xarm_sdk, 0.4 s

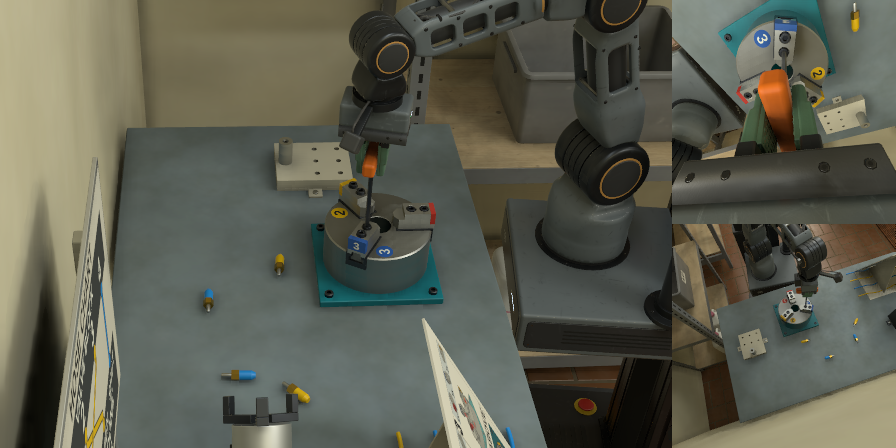R 428 168 236, 0 0 -100, 99 -14 0, 17. Base. Camera 469 1470 1162, 0 -78 -63, -100 -4 5
arm.set_servo_cartesian([428.4, 168.1, 235.5, 180.0, 0.0, 82.1])
arm.set_gripper_position(157)
base.move(0.0, 0.0, 0.0)

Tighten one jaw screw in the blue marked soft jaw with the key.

arm.set_servo_cartesian([428.4, 168.1, 235.5, 180.5, 0.2, 25.7])
arm.set_gripper_position(2)
base.move(0.1, 0.0, 0.0)
